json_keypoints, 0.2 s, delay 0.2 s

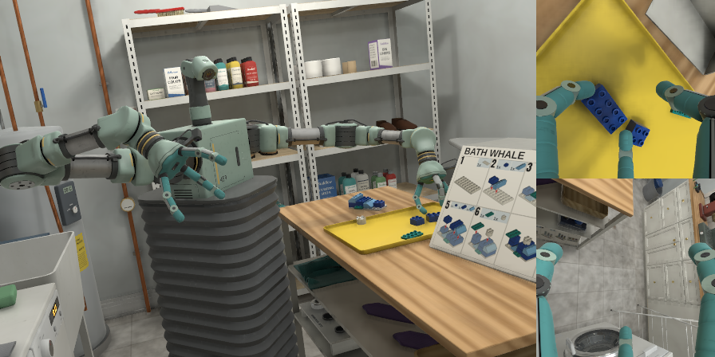R 339 -431 306, 78 1 -62, 29 -90 34, 142, tips 0 -82 147, 71 41 147, -71 41 147. L 661 319 54, 24 -44 -86, 41 -76 50, 76, tips 0 46 147, 40 -23 147, -40 -23 147. Base. Camera 943 -1197 501, -50 85 -19, 87 48 -13
{"right": {"points": [244.9, -432.6, 381.2, 315.5, -358.7, 278.5, 361.8, -503.9, 333.9], "thumb": [0.0, -81.8, 146.7], "index": [70.7, 40.8, 146.7], "middle": [-70.7, 40.8, 146.7]}, "left": {"points": [632.2, 371.9, 157.4, 680.7, 282.1, 78.1, 640.8, 355.0, 29.5], "thumb": [0.0, 46.1, 146.6], "index": [40.1, -23.4, 146.9], "middle": [-39.7, -22.7, 146.9]}, "base": [0.0, 0.0, 0.000]}

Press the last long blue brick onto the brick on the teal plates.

{"right": {"points": [244.7, -432.7, 381.0, 315.4, -358.9, 278.5, 361.6, -504.0, 333.9]}, "left": {"points": [631.4, 371.4, 149.7, 680.0, 281.5, 70.4, 639.9, 354.7, 21.7], "index": [40.4, -23.6, 146.9], "middle": [-40.7, -23.3, 146.7]}, "base": [-0.1, 0.1, 0.000]}
